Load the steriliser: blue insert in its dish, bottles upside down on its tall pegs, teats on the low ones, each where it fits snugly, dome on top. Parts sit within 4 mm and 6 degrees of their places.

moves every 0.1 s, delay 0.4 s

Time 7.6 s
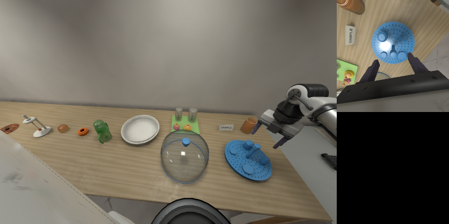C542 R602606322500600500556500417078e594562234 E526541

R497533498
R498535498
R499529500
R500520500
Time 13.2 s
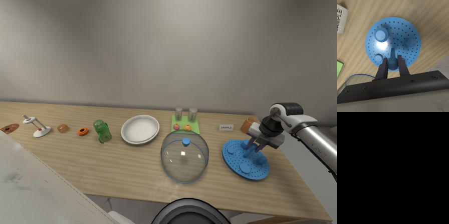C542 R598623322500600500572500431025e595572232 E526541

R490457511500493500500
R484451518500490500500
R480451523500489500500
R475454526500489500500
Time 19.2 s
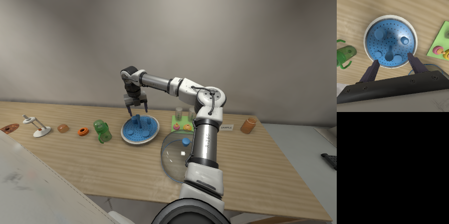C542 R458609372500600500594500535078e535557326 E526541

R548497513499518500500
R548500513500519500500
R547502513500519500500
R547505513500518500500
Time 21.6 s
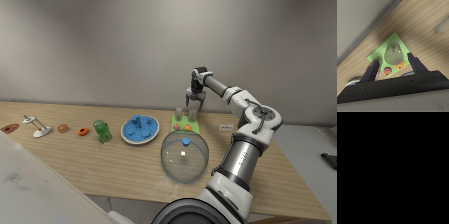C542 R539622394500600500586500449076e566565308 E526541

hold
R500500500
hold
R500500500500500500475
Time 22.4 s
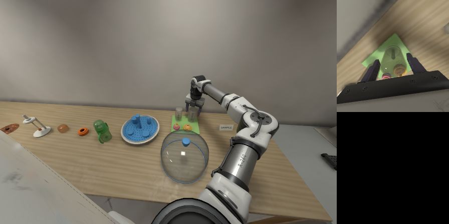C542 R539630394500600500586500449073e567569308 E526541

hold
R500498500
R500490500
R500479500500501500500
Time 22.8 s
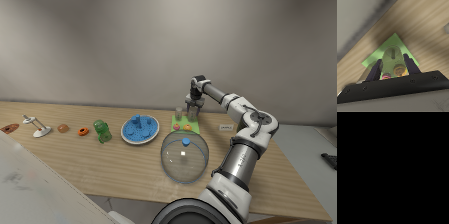C542 R539630394500600500586500449057e567569308 E526541

R500464500500505500500
R499452500500509500500
R494445499500512500500
R488445499500513500500
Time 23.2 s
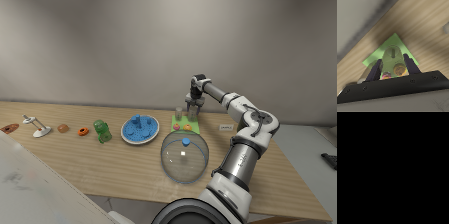C542 R539626394500600500585500448057e567567308 E526541

R477449498500512500500
R468454497499512500500
R458464496499512500500e479476505
R450474495500513500500
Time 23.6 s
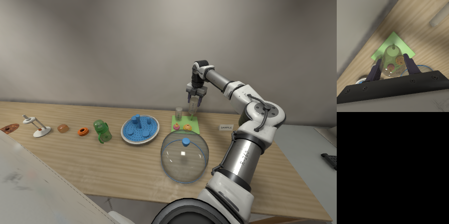C542 R537604394500600501576500435057e564557308 E526541

R445484494500513500500
R443490494500512500500
R443495495500512500500
R443498495500513501500
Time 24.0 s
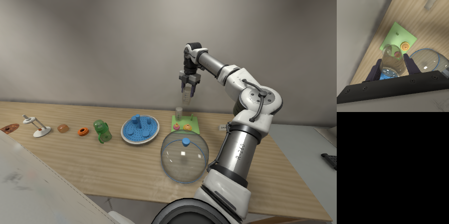C542 R521589392500600500563500423057e555547311 E526541

R442500494500513501500
R442500494500512500500
R442500494500512500500
R443500494500513500500
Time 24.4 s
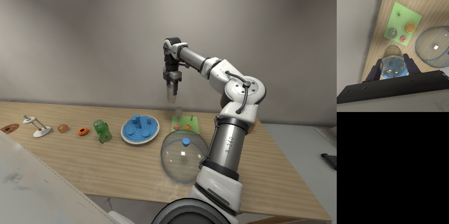C542 R497586389500600500548500412057e545544316 E526541

R443502494501513501500
R443504494501512501500
R445512494500512500500
R449522495500512500500
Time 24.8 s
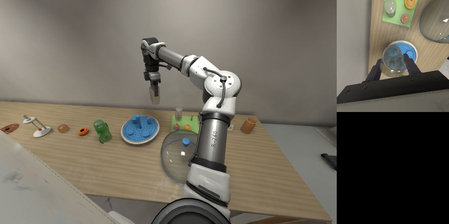C542 R473586387501600499531499405057e531543321 E526541

R460535497500512500500
R472542498500512500500
R485539498500510501500e495512505
R494530499501507501500
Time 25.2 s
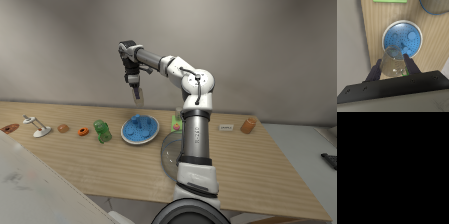C542 R450591384500600500514500401057e516545325 E526541

R499516499
R500505500500501500500
hold
R500499500
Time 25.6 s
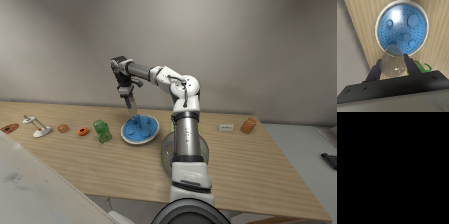C542 R442607384500600500499500400057e512550328 E526541

R500502500
R500510500
R500520500
R501527501
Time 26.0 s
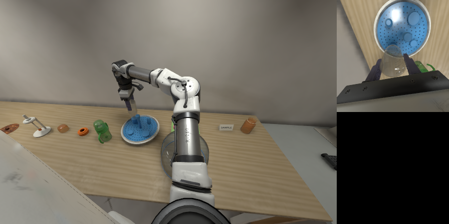C542 R442608384500600500498500400057e512550328 E526541

R501529501
R500529500
R501534501
R501533501
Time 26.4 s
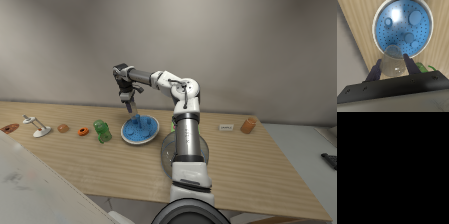C542 R442615384500600500498500400057e513554329 E526541

R501526501
R501516500
R501508500
R501505500
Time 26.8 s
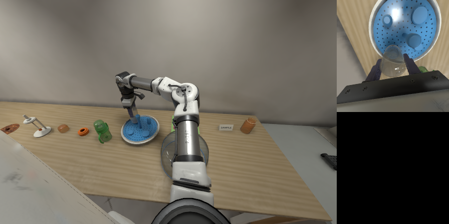C542 R442624384500600500498500400057e513558331 E526541

R501502500
R501501500
hold
hold
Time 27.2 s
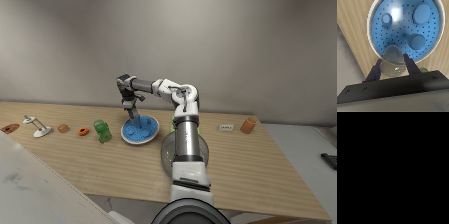C542 R441625384500600500498500400057e513558331 E526541

R501501500500500499521
R501500501
hold
R501499500500500500500
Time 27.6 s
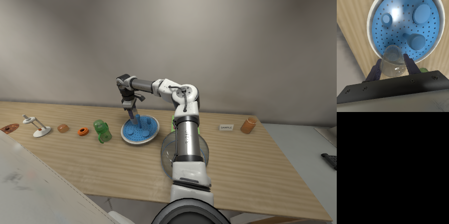C542 R442625384500600500498500400057e514558331 E526541

R500498499
R500496500
R500487500
R500476500
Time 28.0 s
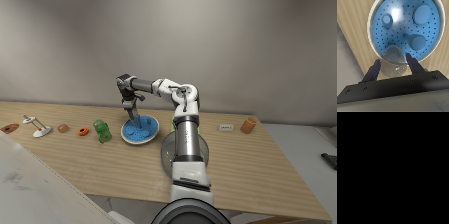C542 R442625384500600500498500400078e514558330 E526541

R503463501500499500500
R510458501500498500500
R525464503
R539476505500498500500
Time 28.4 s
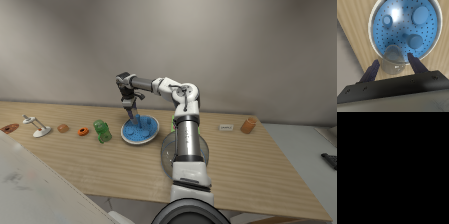C542 R442620384500600500498500400078e514556330 E526541

R550487507e536497492
R554494507499498500500e539506493
R556501507499498500500e539508492
R556504508500498500500
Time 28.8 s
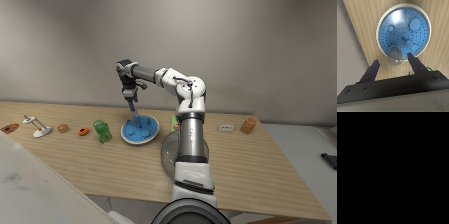C542 R451605385500600500501500400078e520549327 E526541

R555507507500498499500
R554510507
R554512507500498500500
R554513507500498500500
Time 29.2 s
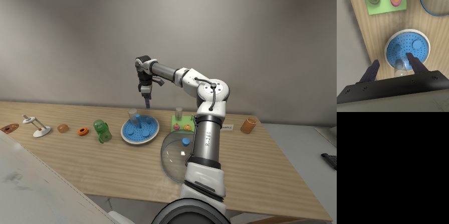C542 R474604388500600500504500400078e536551323 E526541

R553514507500498500500
R550514506
R540512505500499500500
R528508504500499499500
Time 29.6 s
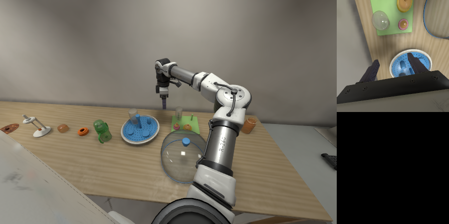C542 R497609391500600500507500400078e549554318 E526541

R514504502500499499500
hold
hold
R500500500
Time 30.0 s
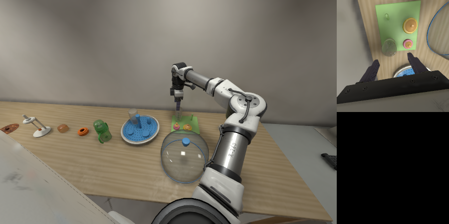C542 R514614393500600500508500400078e556557314 E526541

R500502500500500500487
R501510504
R502520507
R502529506
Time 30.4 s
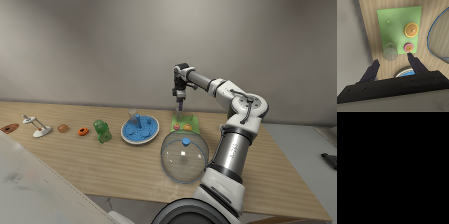C542 R515614393500600500509500400078e557557314 E526541

R501532503
R500527501
R500519501
R500510500
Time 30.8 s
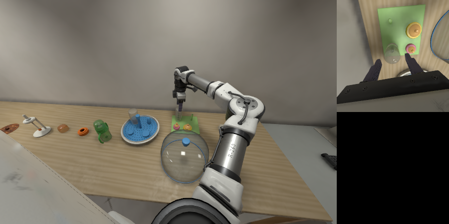C542 R516621395500600500509500400065e557561315 E526541

hold
hold
hold
R500500500500500500473
